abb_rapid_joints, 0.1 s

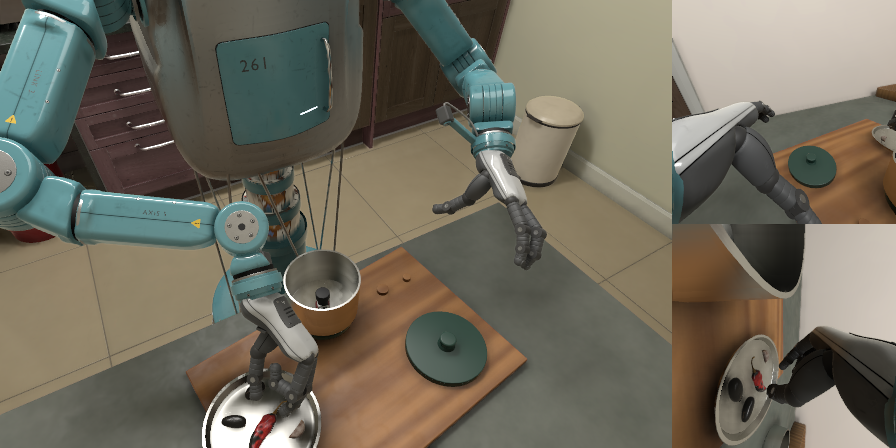R joints 63 39 -86 102 7 -69 34, 559 -211 66, 35 -54 -77, 84 55 0, 16, tips 15 25 124, 15 69 125, 6 43 74. L joints 23 39 -28 117 34 -48 56, 516 137 151, 19 -61 -77, -98 -6 -19, 96, tips 15 36 107, 21 -129 107, 4 -130 108. Torso joints 313. Base. Camera 818 -258 633, -62 34 -70, 47 88 0
T_ROB_R: MoveAbsJ [62.8,39.1,-85.6,102.4,6.6,-69.5,33.6], vmax, fine, tool0;
T_ROB_R: g_MoveTo 16.0;
T_ROB_R: Set_thumb [15.0,25.0,124.0];
T_ROB_R: Set_index [15.1,68.7,125.1];
T_ROB_R: Set_middle [6.2,43.3,74.0];
T_ROB_L: MoveAbsJ [23.5,39.0,-28.2,116.9,34.1,-48.4,56.0], vmax, fine, tool0;
T_ROB_L: g_MoveTo 96.0;
T_ROB_L: Set_thumb [15.4,36.1,106.6];
T_ROB_L: Set_index [21.2,-129.3,107.0];
T_ROB_L: Set_middle [4.1,-130.3,108.1];
Set_torso [312.7];
Set_base [0.0,0.0,0.0];

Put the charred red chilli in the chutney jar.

T_ROB_R: MoveAbsJ [61.4,38.9,-85.7,99.0,5.1,-66.1,34.1], vmax, fine, tool0;
T_ROB_R: g_MoveTo 16.2;
T_ROB_R: Set_thumb [14.9,24.2,124.3];
T_ROB_R: Set_index [15.0,69.0,125.4];
T_ROB_R: Set_middle [6.1,43.5,73.5];
T_ROB_L: Set_thumb [16.1,36.7,106.3];
T_ROB_L: Set_index [21.3,-129.3,106.9];
T_ROB_L: Set_middle [4.1,-130.3,108.0];
